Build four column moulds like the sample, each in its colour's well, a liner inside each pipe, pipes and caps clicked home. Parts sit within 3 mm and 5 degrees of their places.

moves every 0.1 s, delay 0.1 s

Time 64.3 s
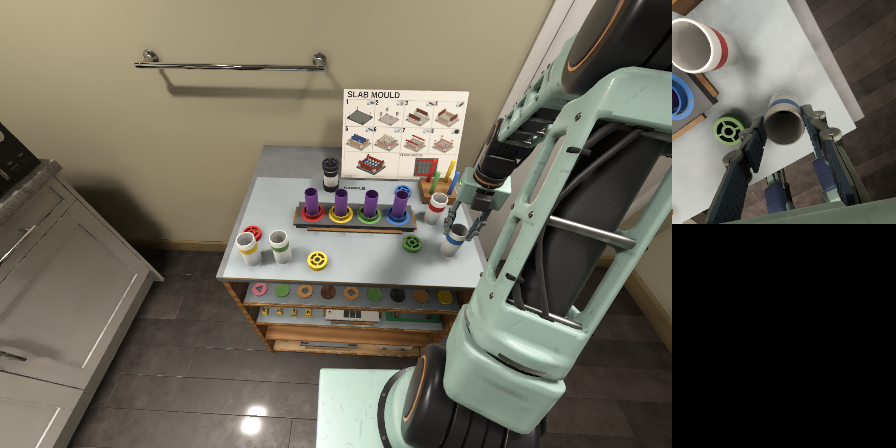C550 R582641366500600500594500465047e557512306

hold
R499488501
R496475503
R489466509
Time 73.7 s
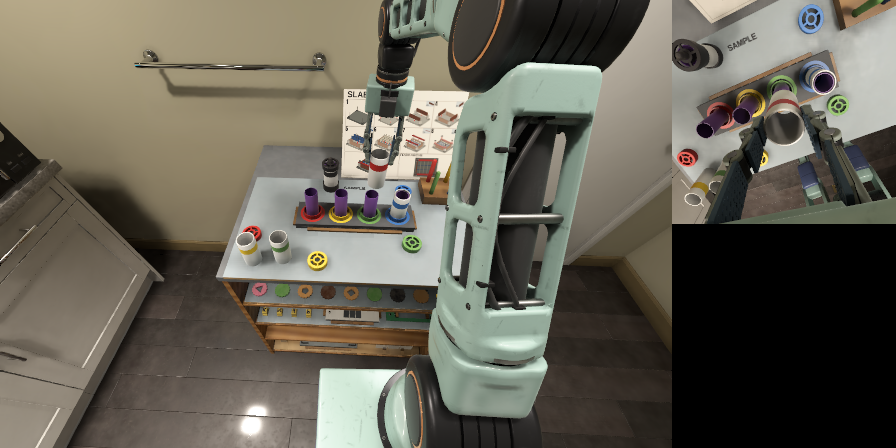C550 R524603397500600500599500484046e536513312

R449500502
R449500501500499501500
R448502501500498501500e484508509
R452503501e485509509
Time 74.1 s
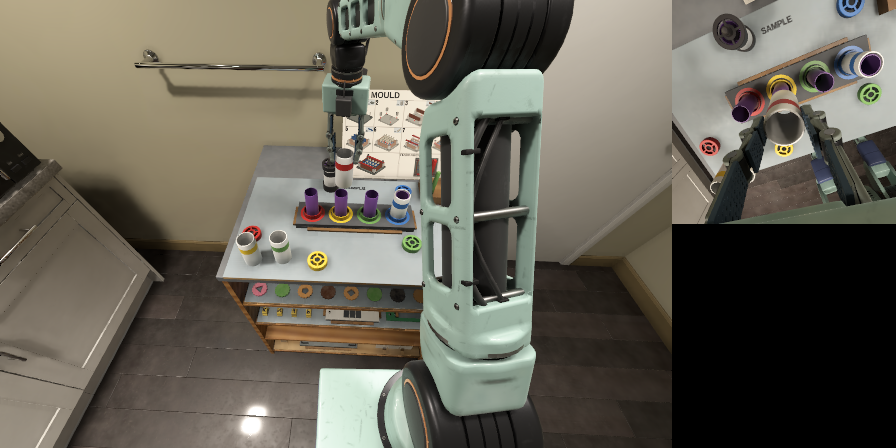C550 R502603397500600500599500486046e528515314

R457505502500498500500
R465507501
R471509501
R482511501
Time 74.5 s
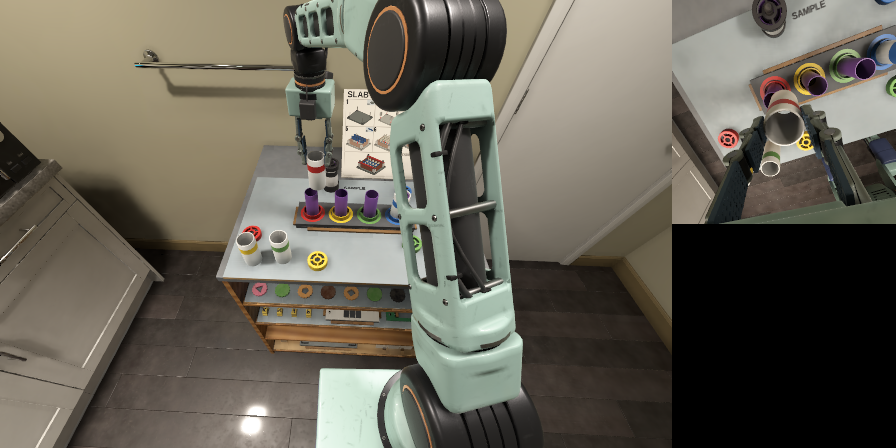C550 R486605397500600499599500488046e521520319

R491513501501500501500
R497509500
hold
R500499500
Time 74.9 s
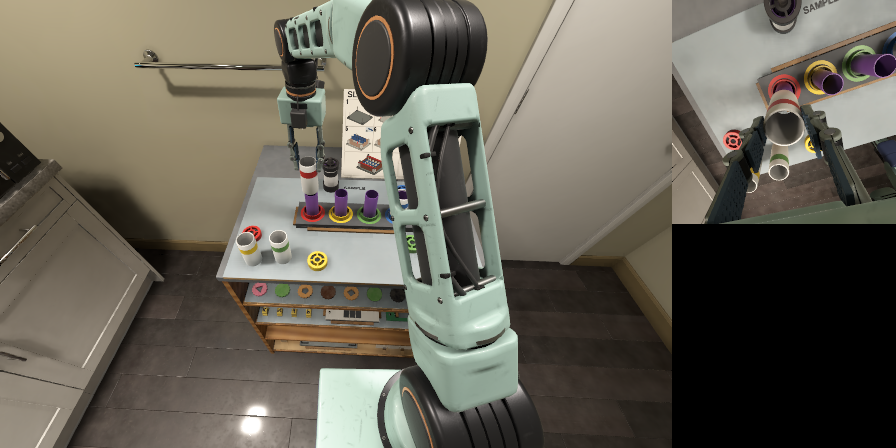C550 R480610398499600500599501488046e518522320

hold
R500501500
R500505500
R500510501
R500514501499500499500
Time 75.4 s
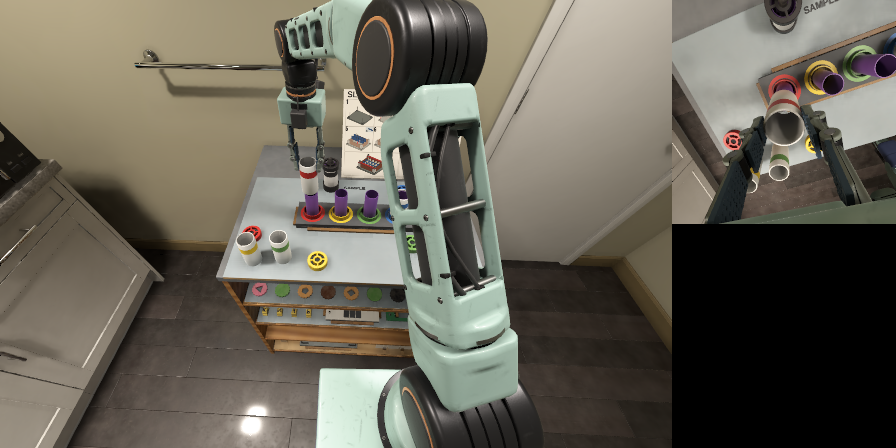C550 R480611398499600500599501488046e518522320

R500518500
R500528500
R501537500
R500537500
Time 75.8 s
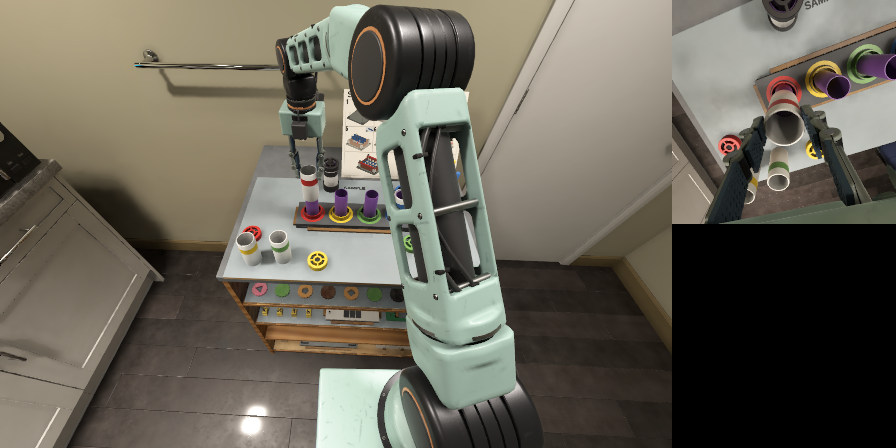C550 R480620398500600499599500488046e517525323

R500532500
R500525499
R500521499
R500518500
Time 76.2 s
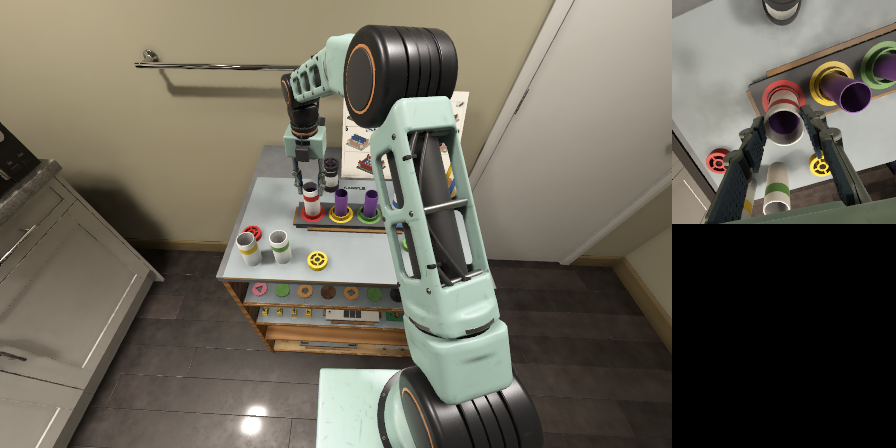C550 R480634398500600499599500488046e516529326

R500517500
R501518499
R501521499
R501521498499500500500
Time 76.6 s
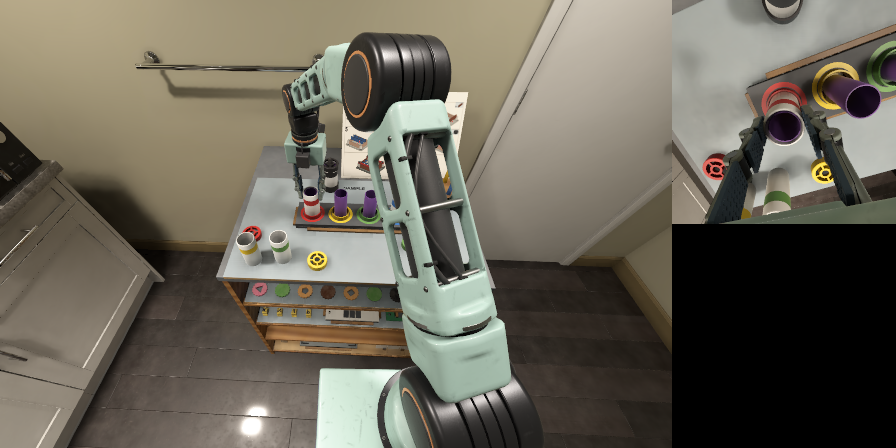C550 R480638399500600501599500488047e515530328

R500518498
R500506498
R500495499
R501492500
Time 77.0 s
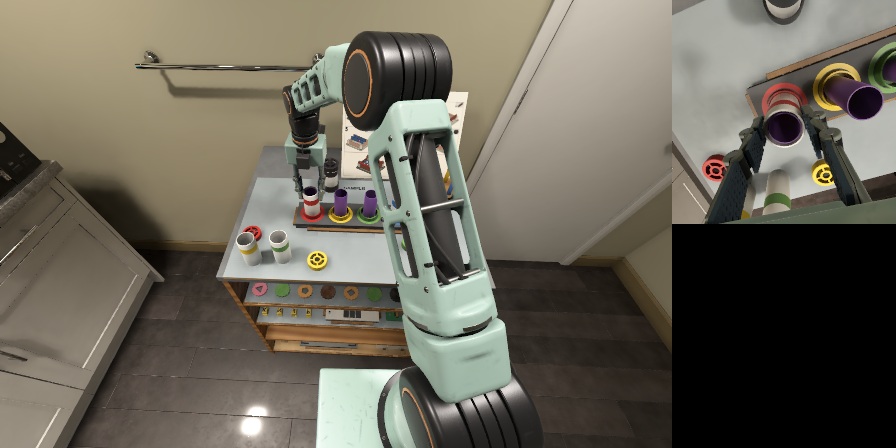C550 R480638398500600501599501488046e515530328

R500493500
hold
hold
R500491501
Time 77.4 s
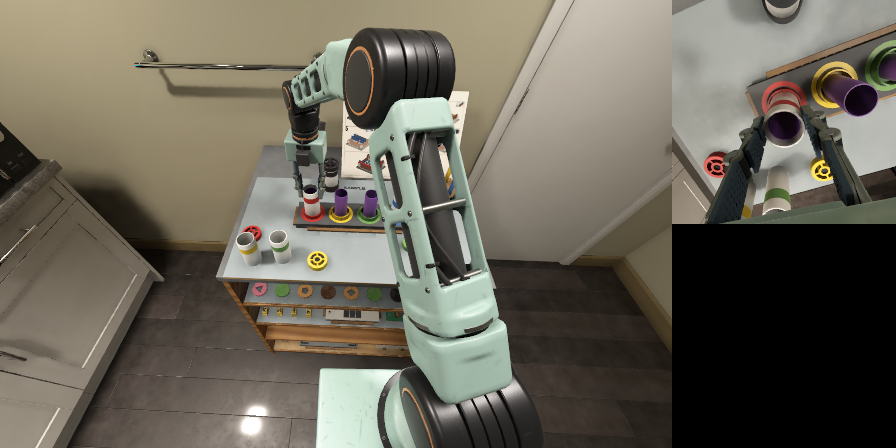C550 R480636398500600500599500488046e516529327

R500484501
R500487501
R500497500
R500508501
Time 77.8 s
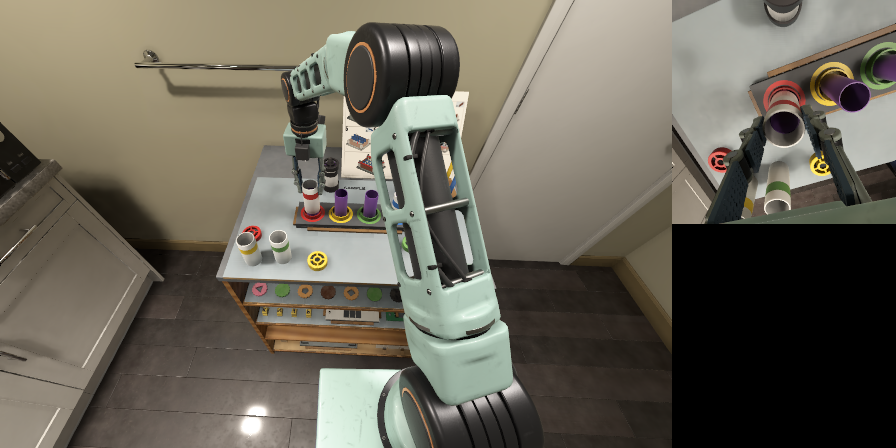C550 R480632398500600500599500488046e516528326

R500514500
R500516500
R500513500500500500513
R500508500
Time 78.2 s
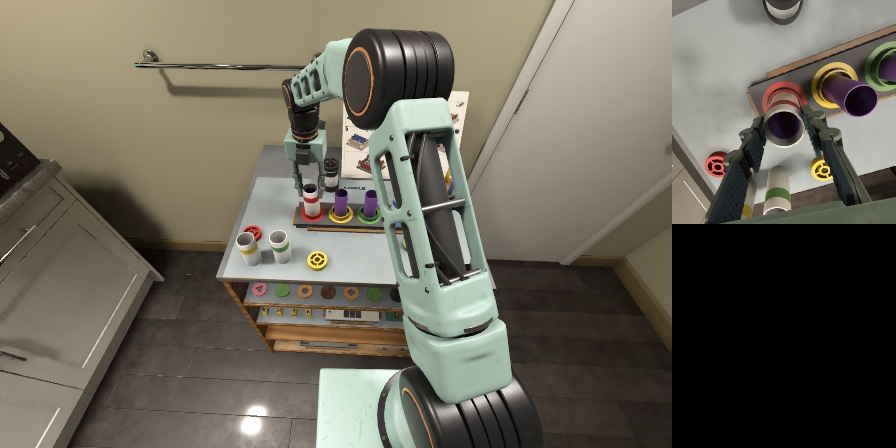C550 R480636398500600499599500488046e516530327

hold
hold
R500498500
R500484500
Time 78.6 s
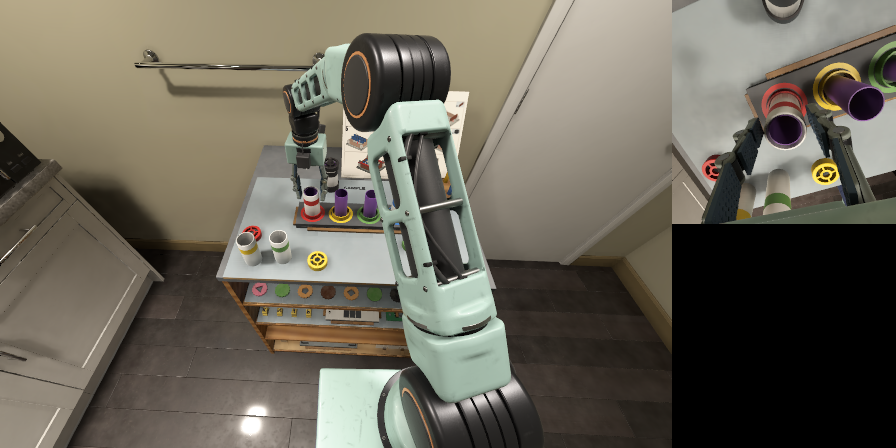C550 R480638398500600499599500488059e515531328

R500472500500500500484
R500476499
R500489498500500500473
R500499499
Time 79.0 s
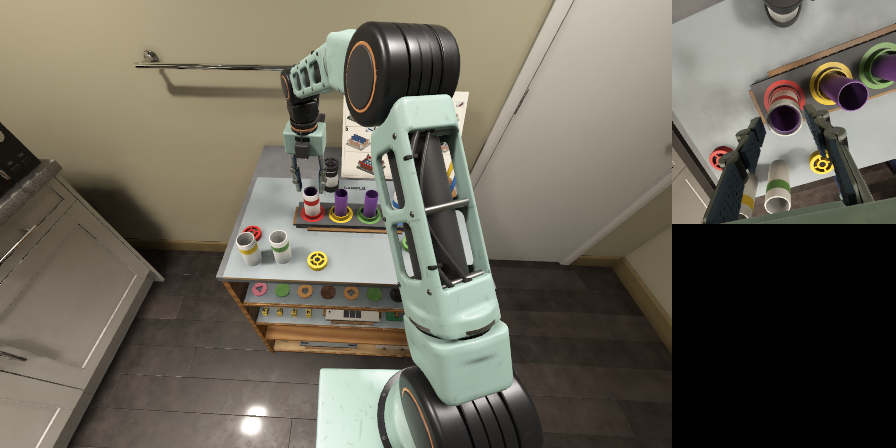C550 R480631398500600500599500488054e516527325

R500503500
R501507500
R501509500
R500512499
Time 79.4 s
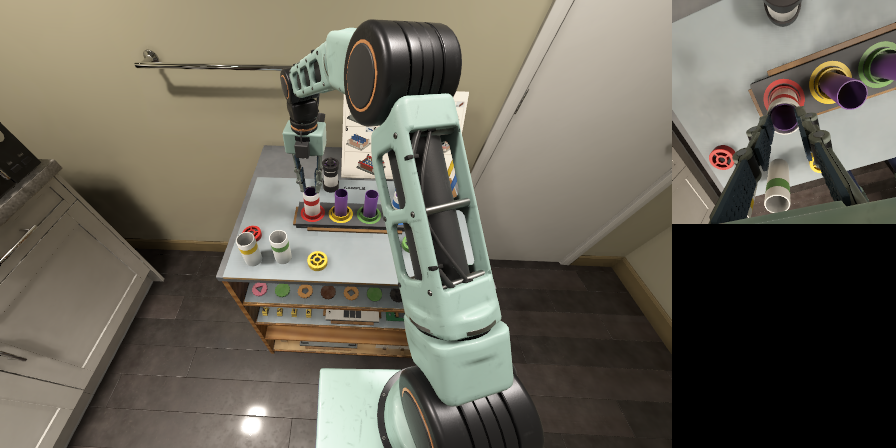C550 R480630398500600500599500488031e516527325

R500518499
R500523499
R500527499
R500527498
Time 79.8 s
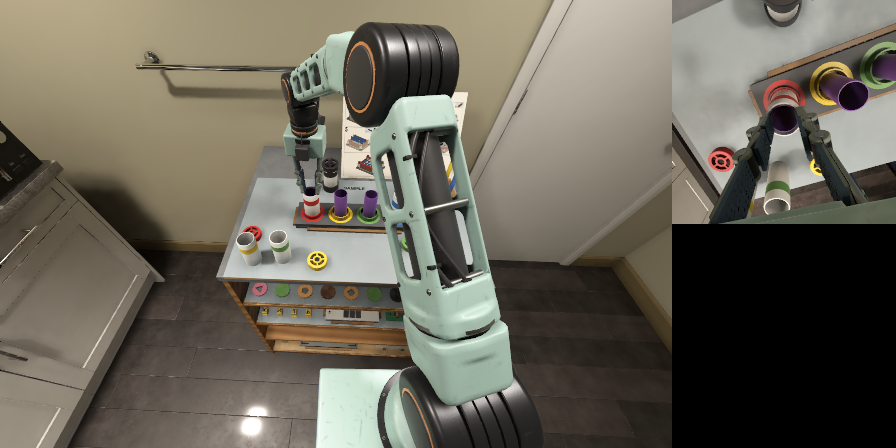C550 R480632399499600501599501488031e515528327

hold
hold
R500511499498500500505
R499498499498499500500
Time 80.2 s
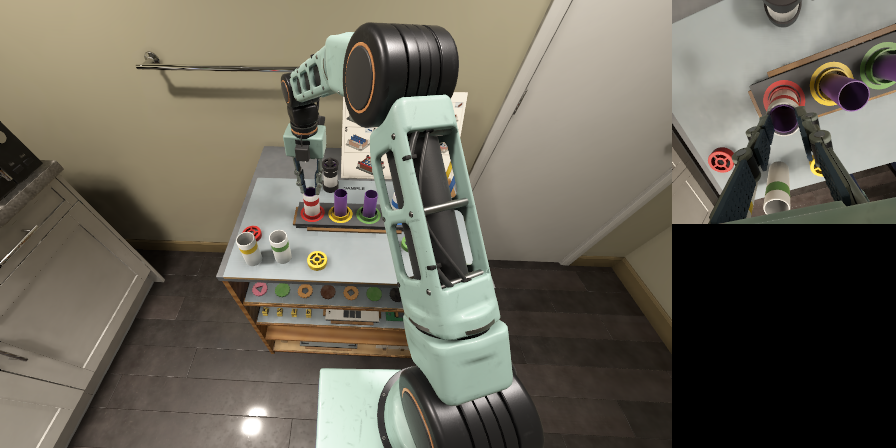C550 R480632399499600501599501488031e515528327

R494490494499496500500
R487485488501492500507
R480487480501488500500
R474493475500485500509
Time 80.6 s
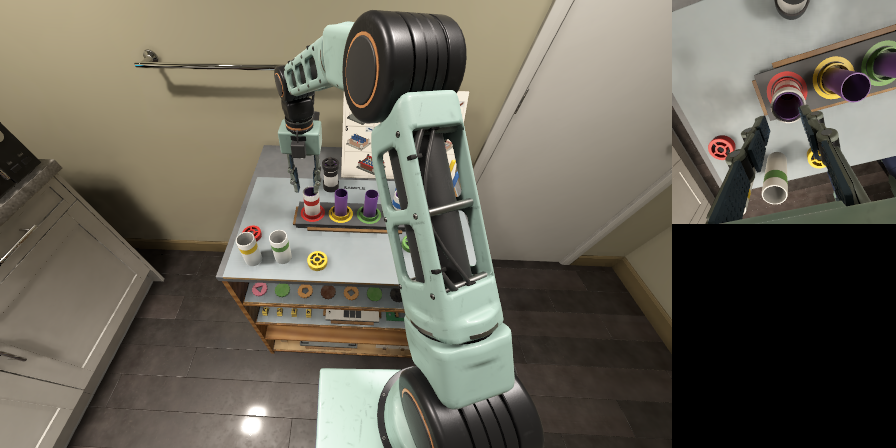C550 R478628395499600500600501494042e516525323

R471496472499484500500
R470497470500484500509
R469499469500483500500
R469500469500482500509e494495492
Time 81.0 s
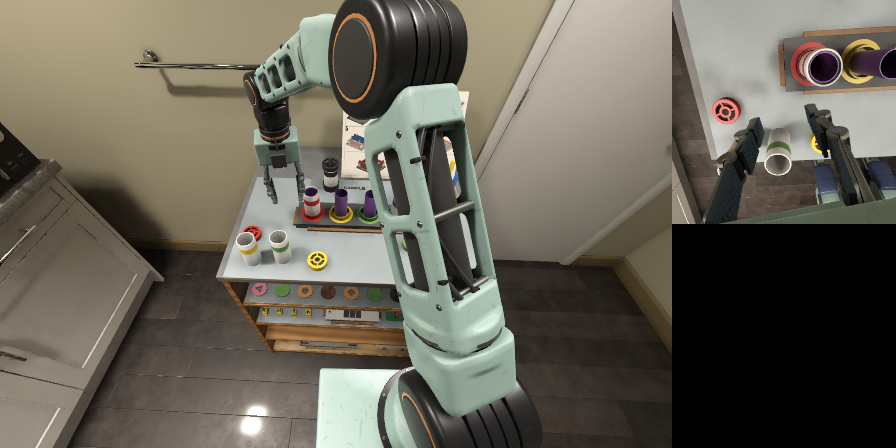C550 R464626381500600500598500521059e513521317

R470500470500483500500
R471501470499483500500
R470501470499483500500
R472502473500485500500
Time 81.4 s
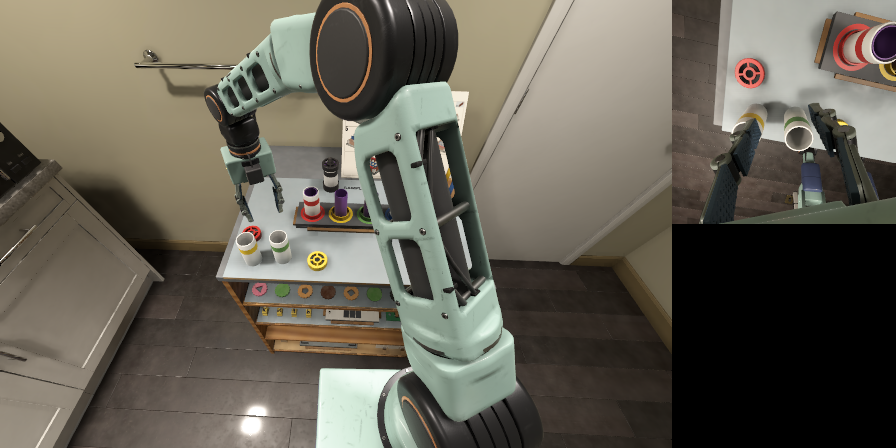C550 R451626368500600500589500546066e510519313

R476503476500487500500
R479505479500488500500
R485508486499491500500
R491509491499495500500
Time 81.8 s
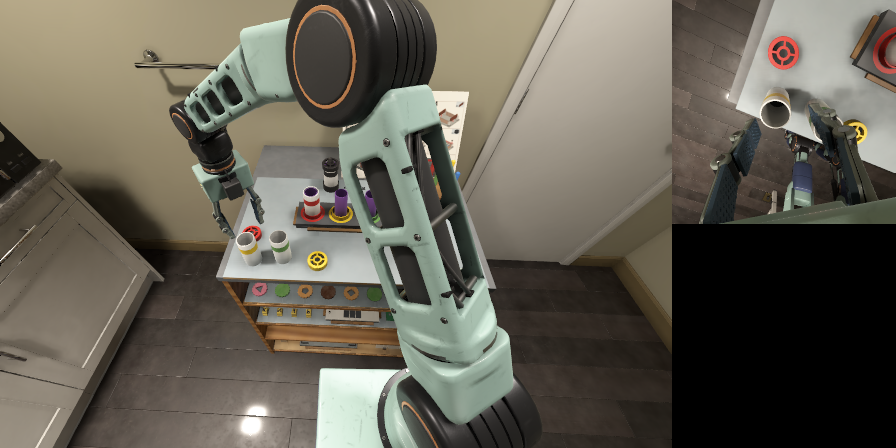C550 R441628358500600500578500562066e505519311

R496506496
R499503498500499501500
hold
hold
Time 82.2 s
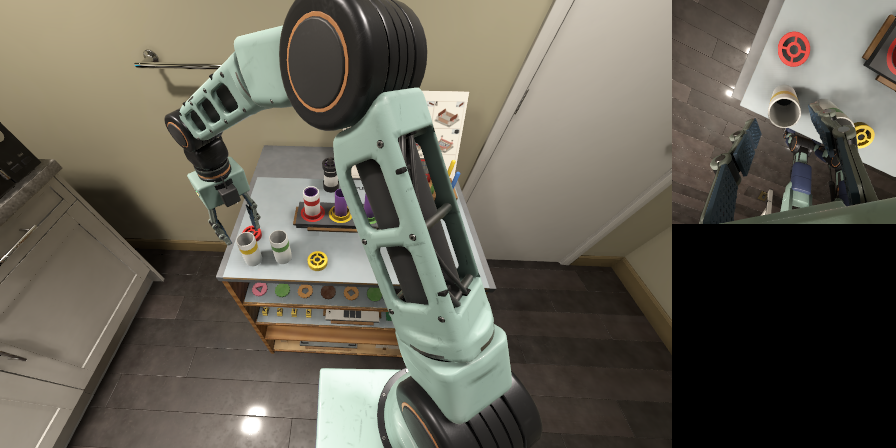C550 R440630356500600500576500565066e504520312

R500511501
R500522501
R500527500
R500524500500500500470
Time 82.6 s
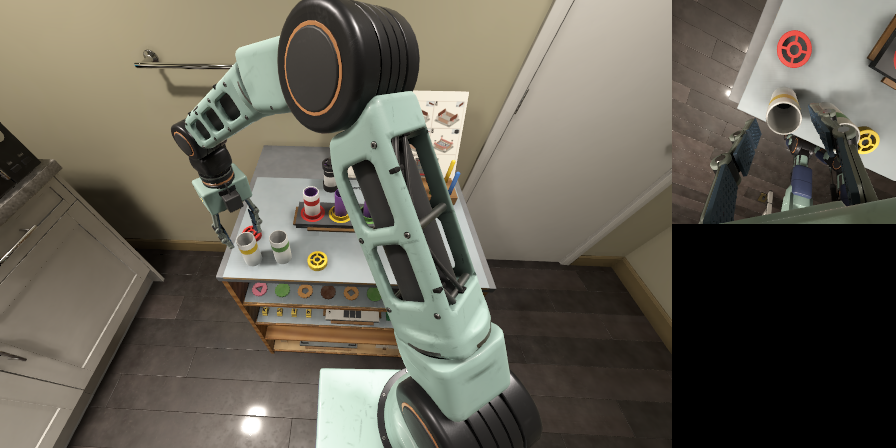C550 R440636356500600500576500565066e503521313

R501515500
R500506500
hold
hold
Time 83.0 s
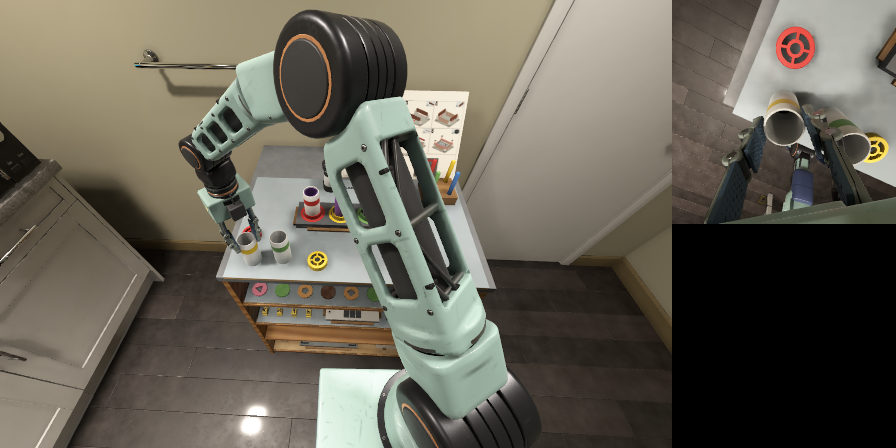C550 R440641356500600500576500565047e501524315

R500500500
hold
hold
hold
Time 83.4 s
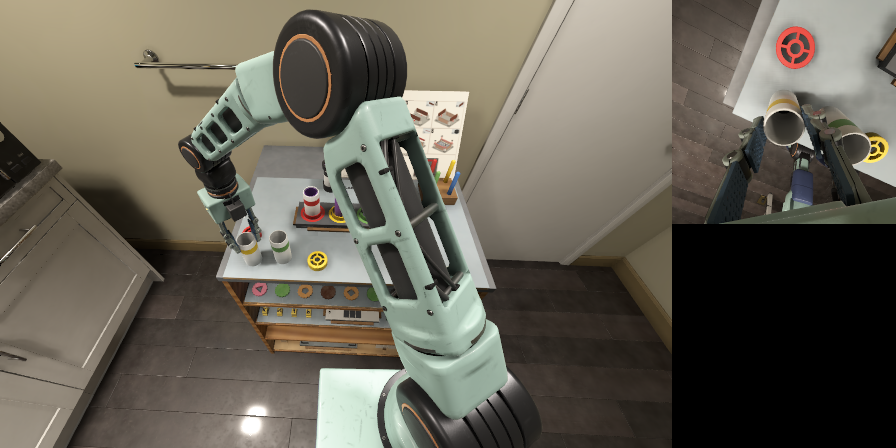C550 R440641356500600500576500565047e501524315

R500489500
R500477500
R502466501
R504461502
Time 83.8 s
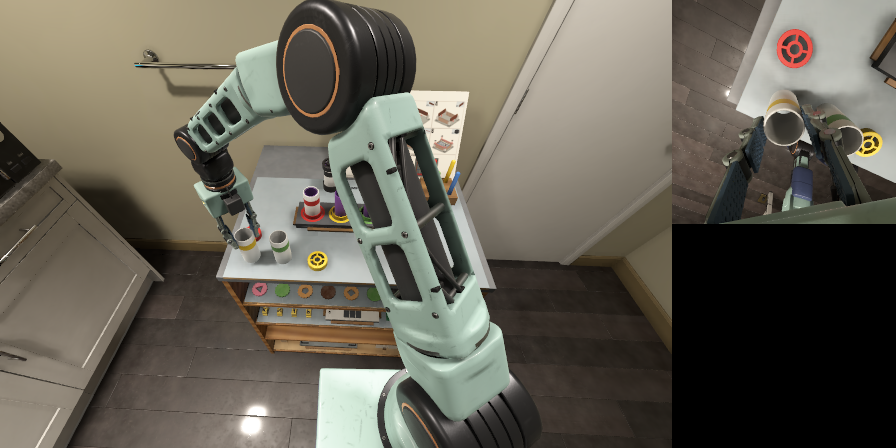C550 R440635356499600500576501565047e503522314

R509457506
R515456509
R523459515
R530466519
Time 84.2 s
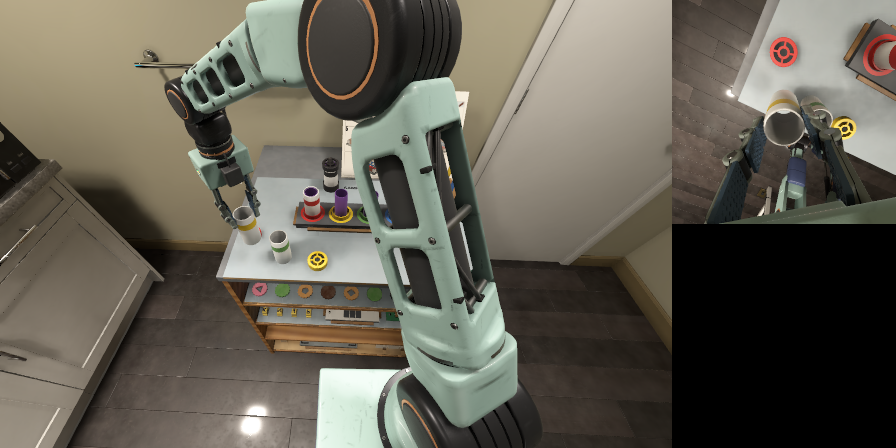C550 R445616359499600500576500565047e508516308

R536476523
R540484525
R542492526
R543497527
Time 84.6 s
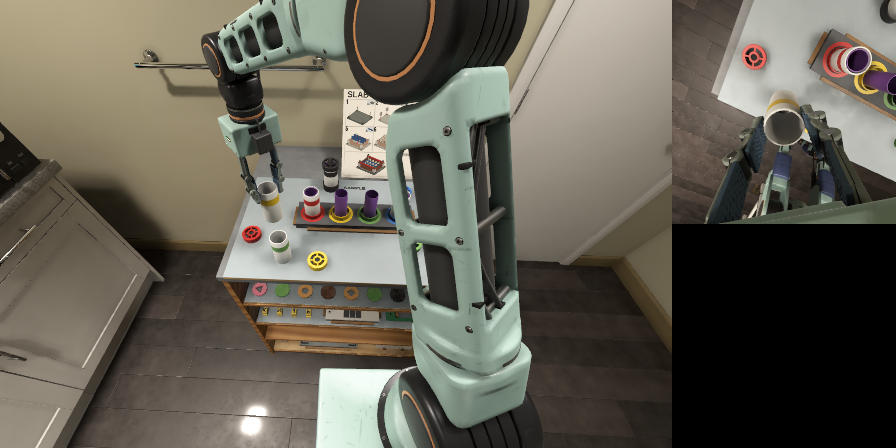C550 R461606370499600500576501565047e517512307

R543499527500499499500
R543500528
R544501528
R541501526
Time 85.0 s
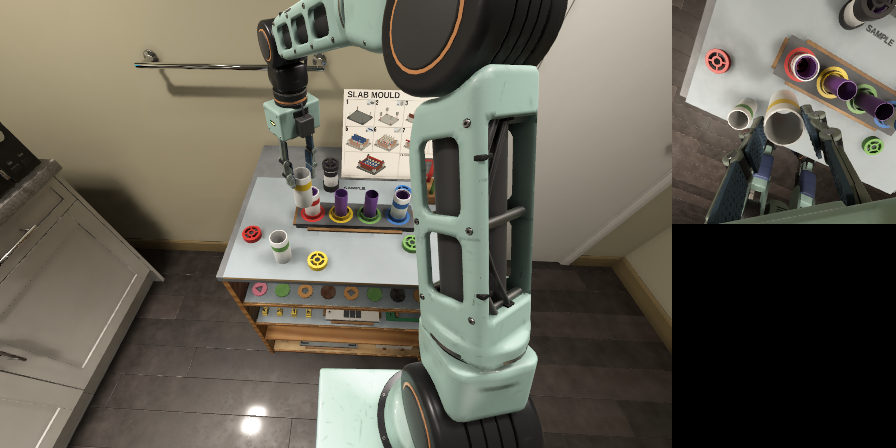C550 R480606382500600499576501565047e523512310

R538501523
R535502522
R530503519
R525504516
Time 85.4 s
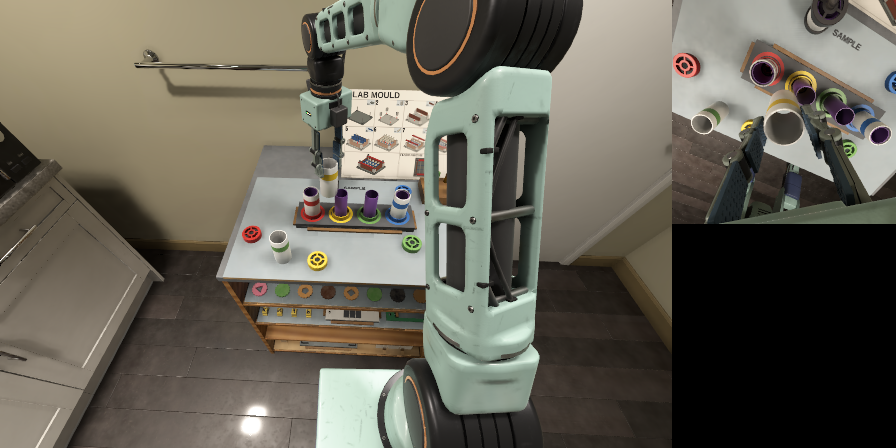C550 R496607392500600499576500565047e529515314

R517507511
R511509507
R505506503
hold
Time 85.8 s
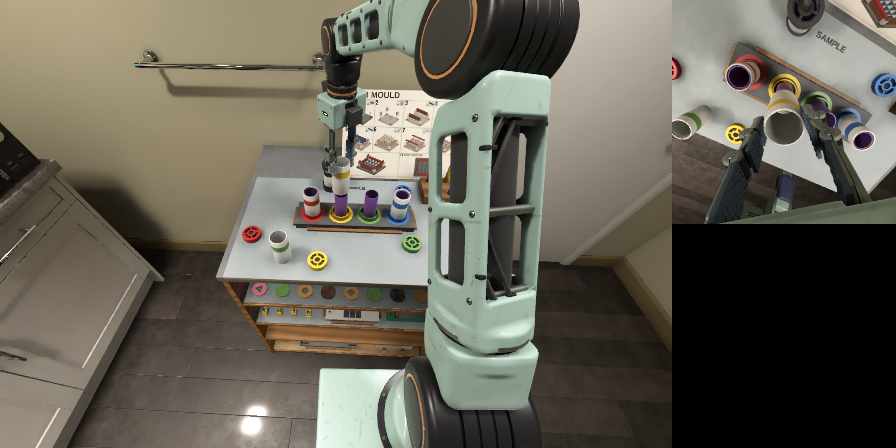C550 R503610397500600500576500565047e532517317

hold
hold
R500505500
R500510500e503502503
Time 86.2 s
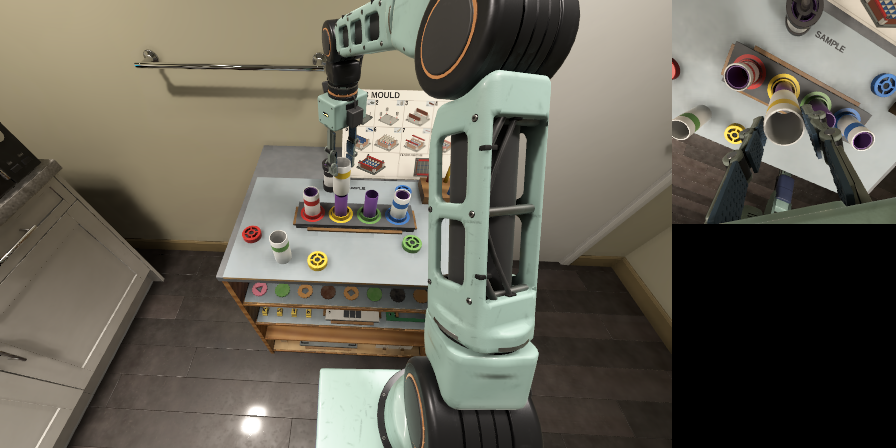C550 R503610397500600500576500565047e532517317

R500514500e503503504
R499518500e502504504
R499529500501500500500
R500538500
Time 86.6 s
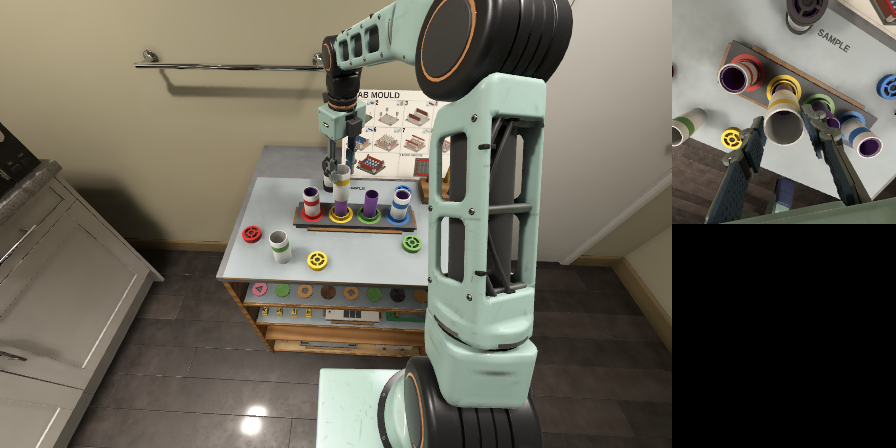C550 R502618397500600500576500565047e533519319

R500538500
R500532500
R500525500
R500521500
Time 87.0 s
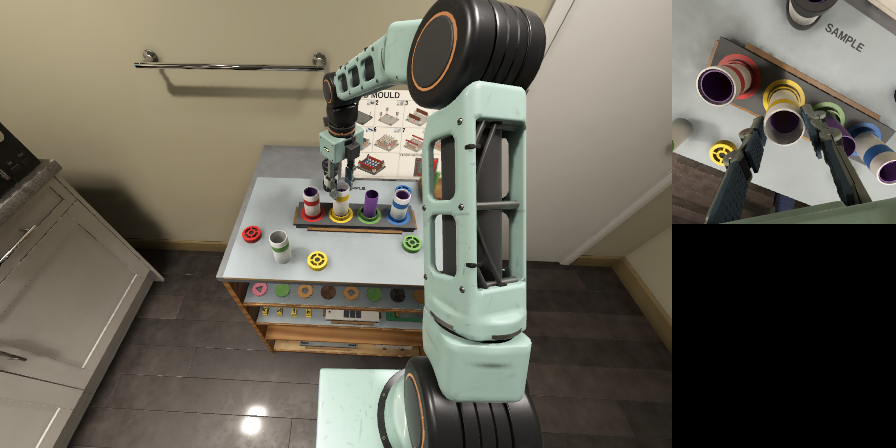C550 R502632397500600500576500565047e532523323

R500519499
R501517499
R501518499
R501521499
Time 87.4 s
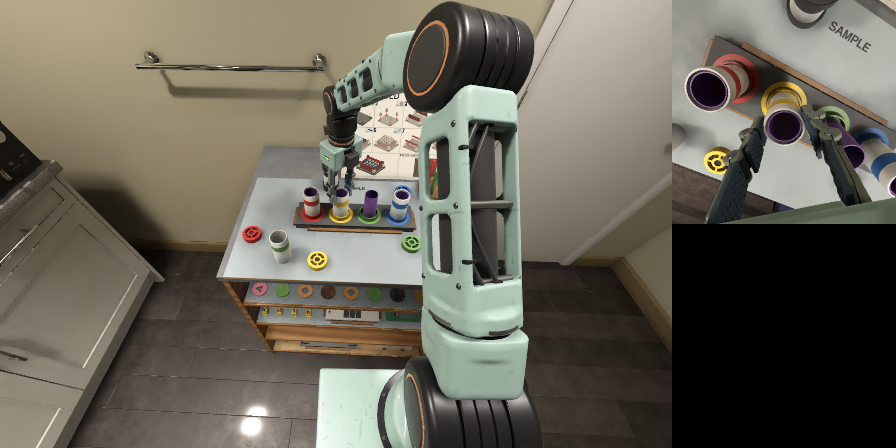C550 R502638398500600502576499565047e532525327

R501521499
R501517499
R500505499498499499500
R500494500
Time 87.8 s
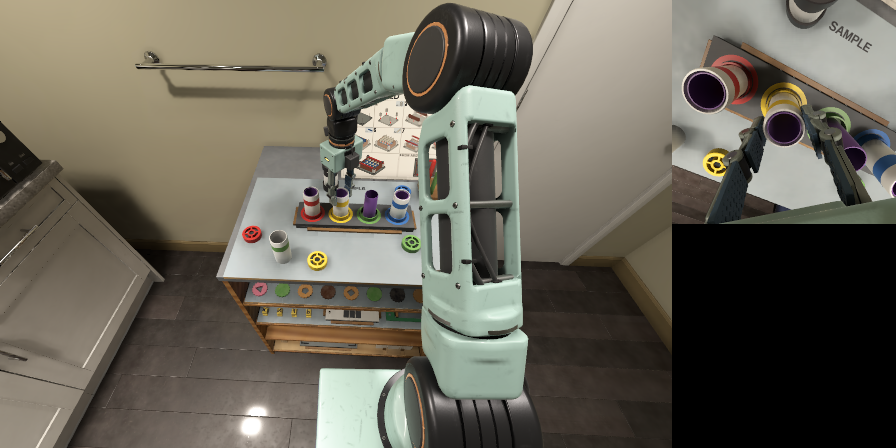C550 R502639398500600502576499565047e532525327

R500492500
R500493500
hold
hold
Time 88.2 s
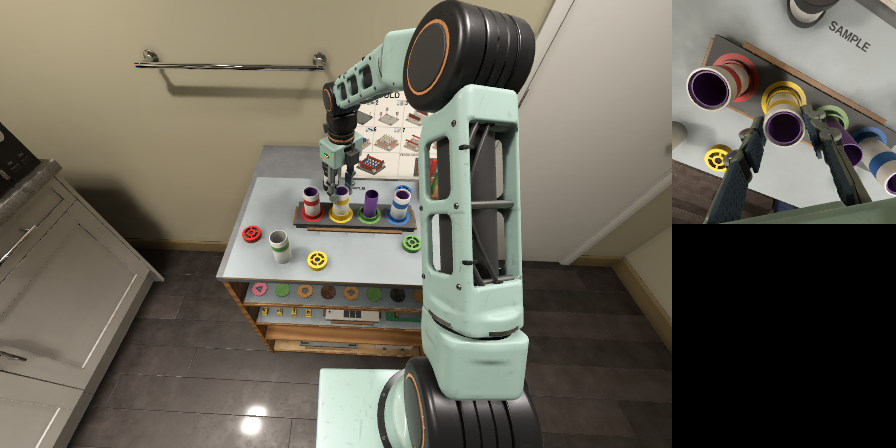C550 R502636397500600500575499566047e532525325

R500503500
R500506501500500500512
R500505501
R500502500
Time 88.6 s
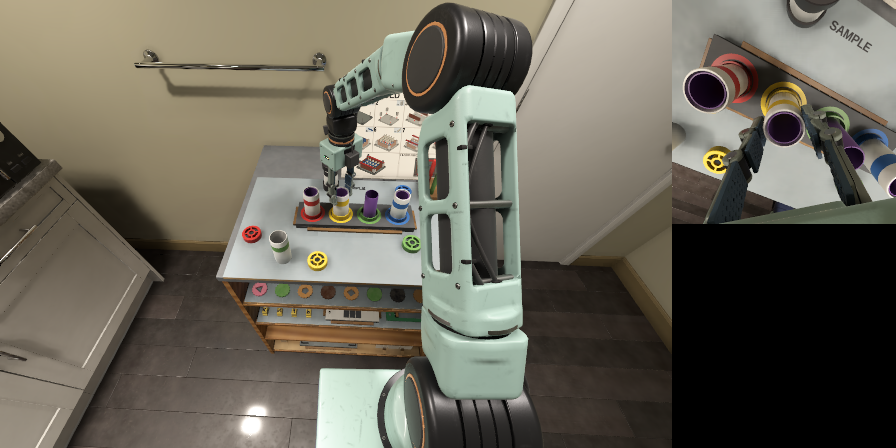C550 R502638397500600500575500566050e532525326

hold
hold
hold
R500489500
R500477500
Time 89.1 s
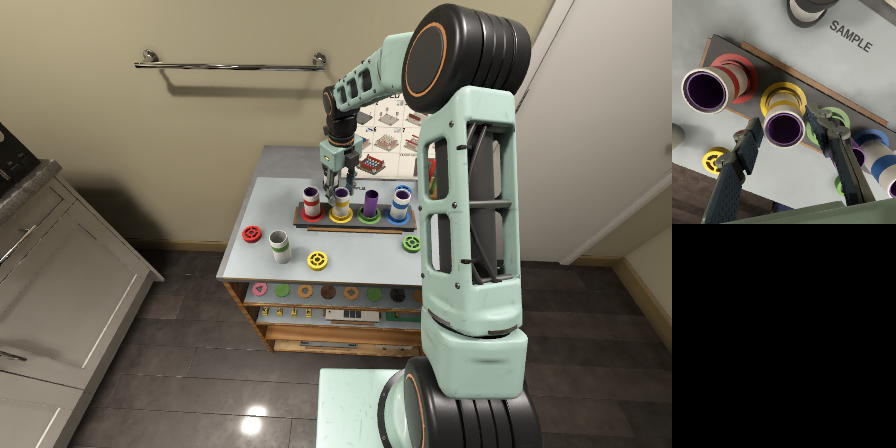C550 R502638397500600500575499566059e532526326

R498466498
R494462495500500500503
R485464486500500500503
R475470477500500500504
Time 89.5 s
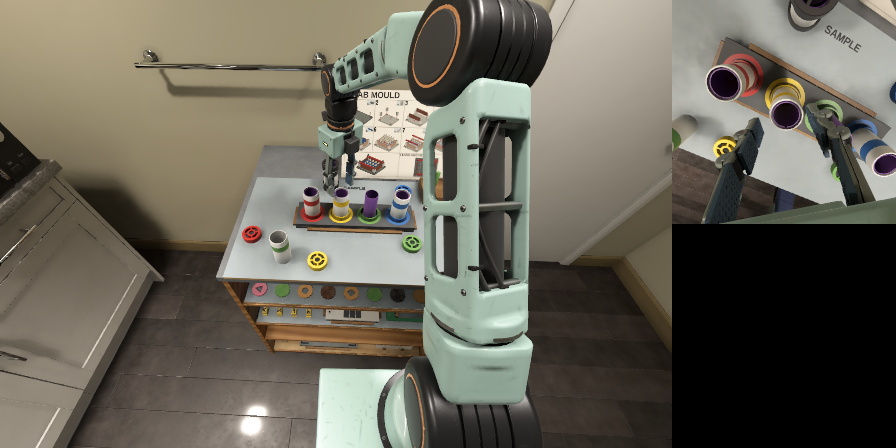C550 R501626396500600501575499566059e532521321

R466481470
R462492466
R462499465499501500500
R462501465499501500503
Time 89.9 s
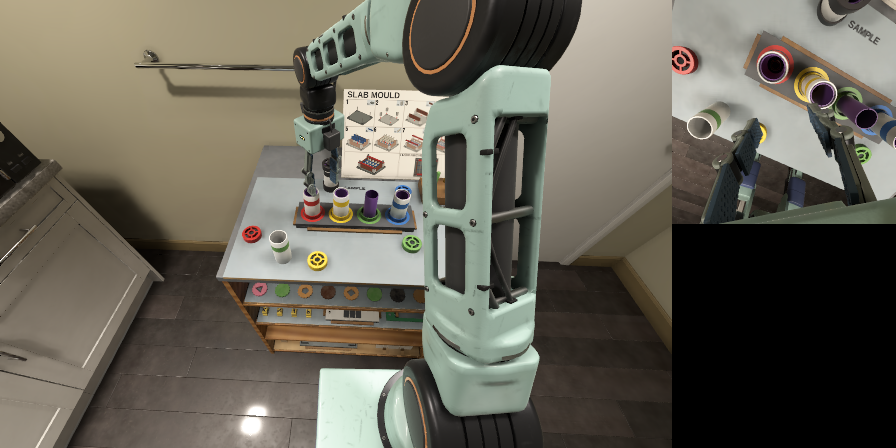C550 R488617384500600501575499566063e527513312

R462503465
R462505466
R465509469
R470513473
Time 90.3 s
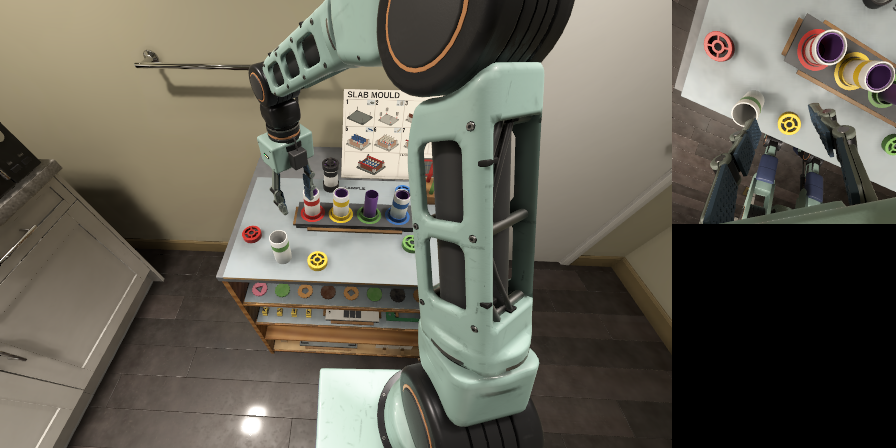C550 R472618369501600501576499565066e521510306

R478518481500500501500
R485521486
R492520492
R497517497
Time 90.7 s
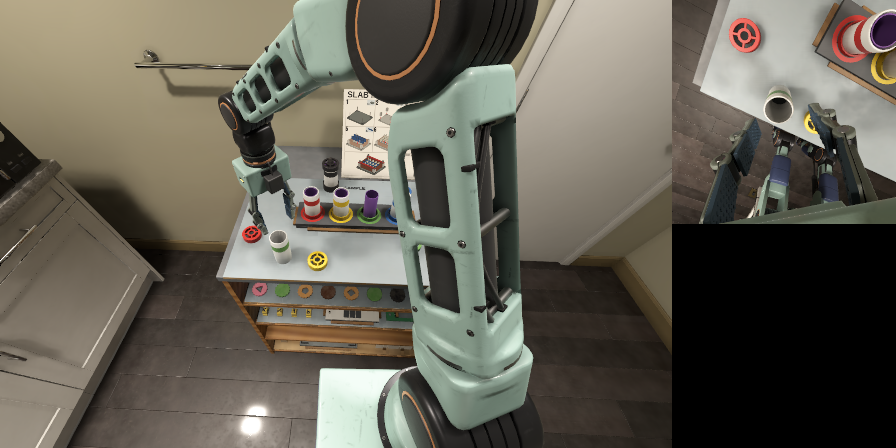C550 R462625359500600501576499565066e516511306

R499510500
R500503500
hold
hold
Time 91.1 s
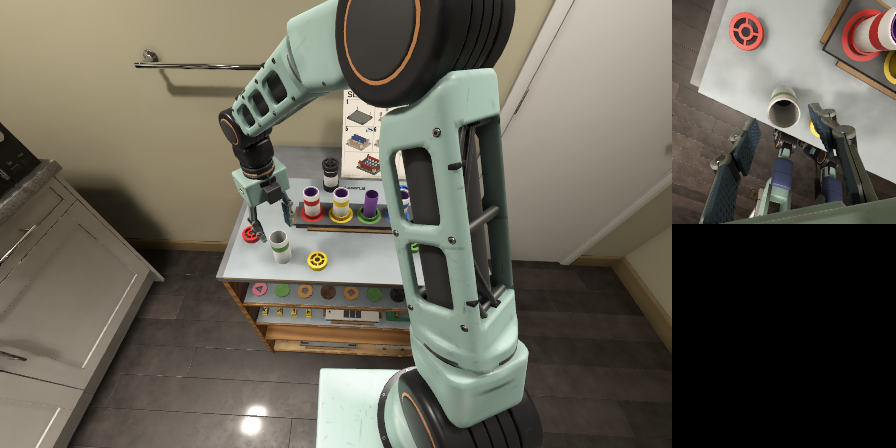C550 R461630358500600500576500565066e515513307

R500511500
R500522500
R500526500
R500523500500500500470
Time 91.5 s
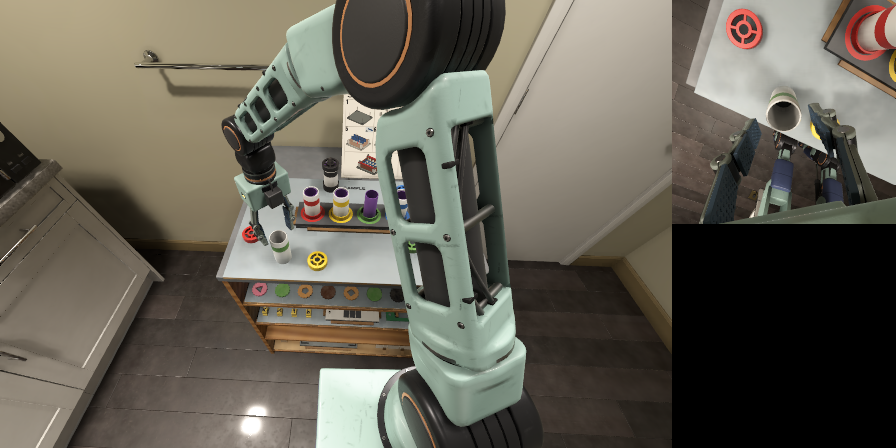C550 R461635358500600500576500565066e514514309

R500514500
R500506500
hold
hold
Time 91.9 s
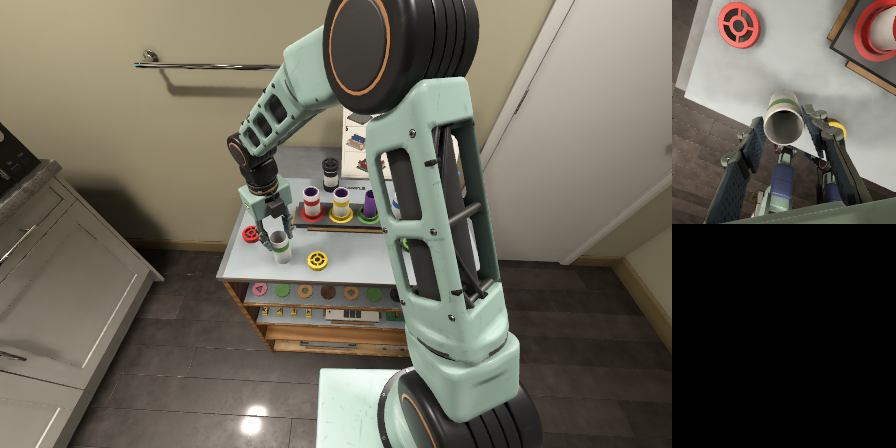C550 R461641358500600500576500565050e512517312

hold
hold
R502489501
R505478503
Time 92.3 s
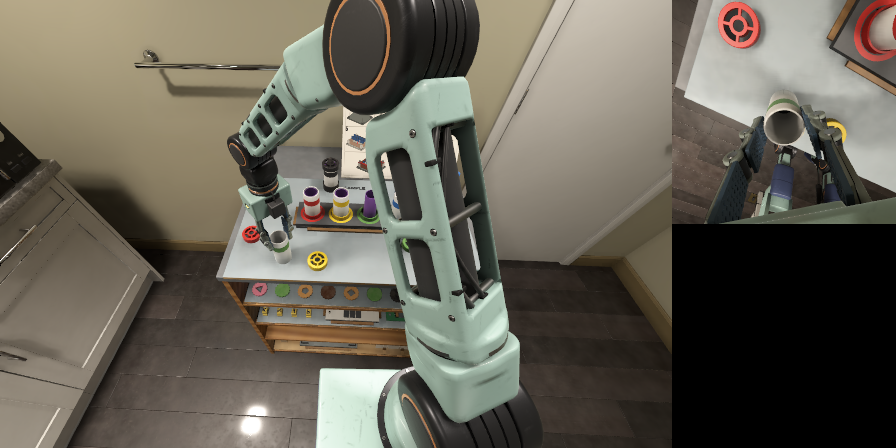C550 R461641358500600500576500565046e512517312

R513472507
R521472512
R529471518
R534472520
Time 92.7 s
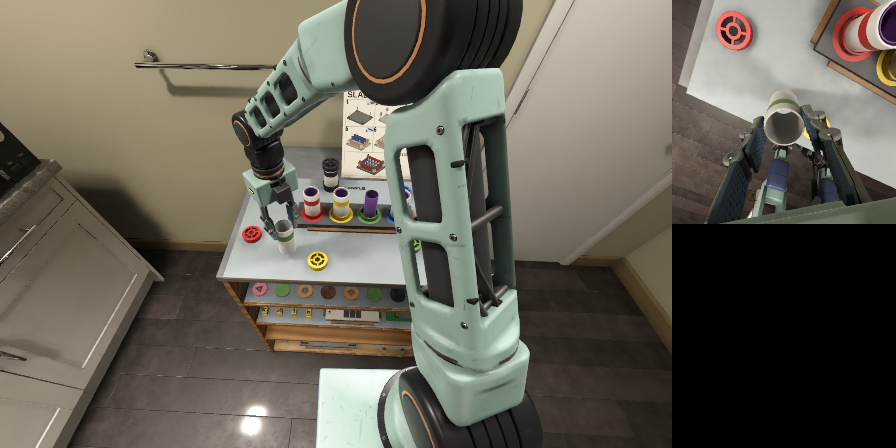C550 R467630361500600500576500565046e518512308

R539473522
R540476522500501500500
R540478523e519497499
R540480523
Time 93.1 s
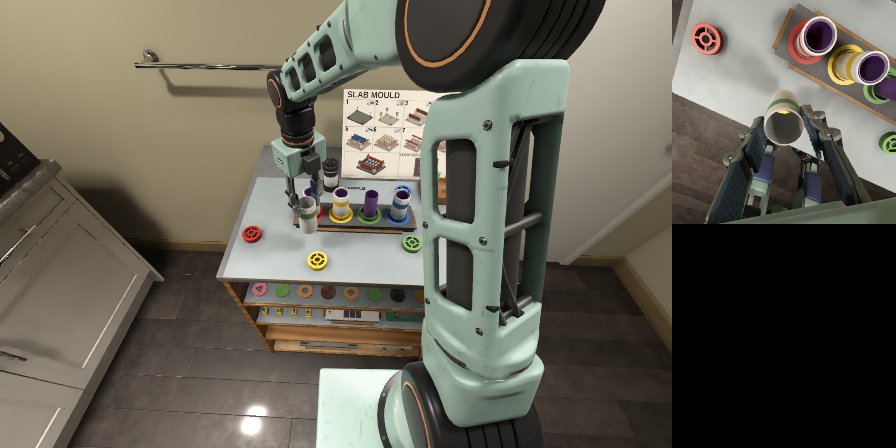C550 R480620370499600500576500565046e526509305

R541481524
R541483524
R542485524
R541487524
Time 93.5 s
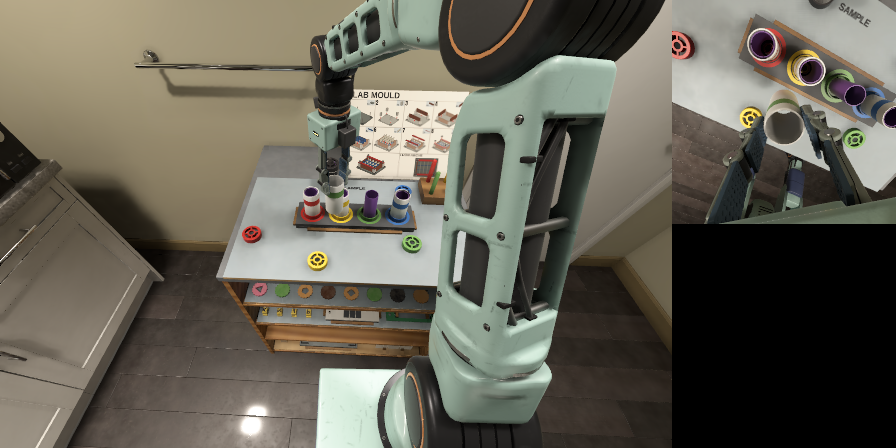C550 R500610381499600500576500565046e533509306

R539491522
R535494520
R530499518
R525504515
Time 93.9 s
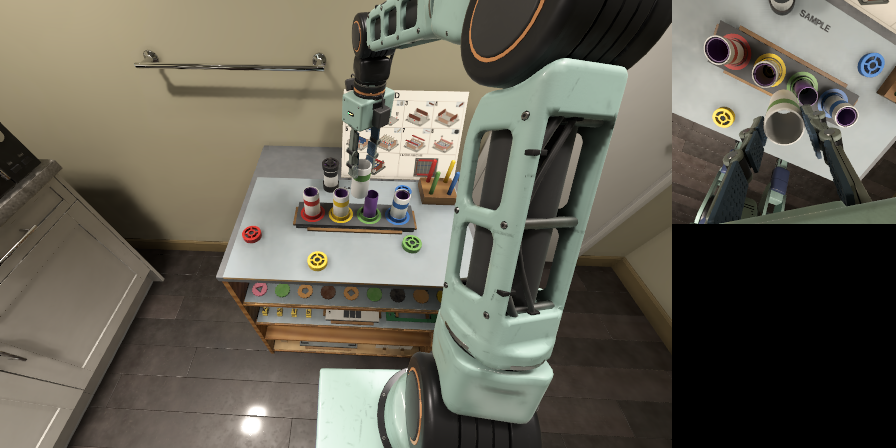C550 R517606391499600500576500565046e539511309

R516510509
R508512504
R503508501
hold
